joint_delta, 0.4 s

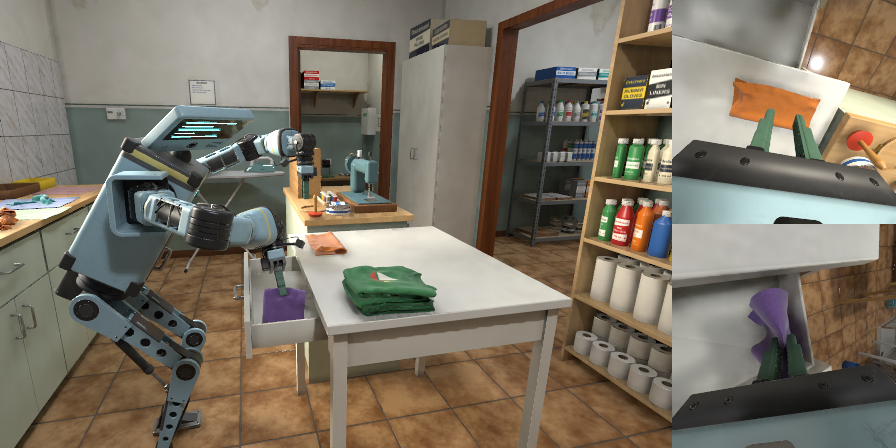R joints 120 60 -105 125 59 -104 63, 444 -376 814, 14 -54 -83, 0 -84 54, 10. L joints 146 11 -102 68 -65 93 56, 580 53 1028, 1 -1 -100, -2 100 -1, 27. Torso joints 342. Base. Camera 358 -1431 1291, 22 94 -25, 97 -23 1

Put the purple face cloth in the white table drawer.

R483474498496492496521497
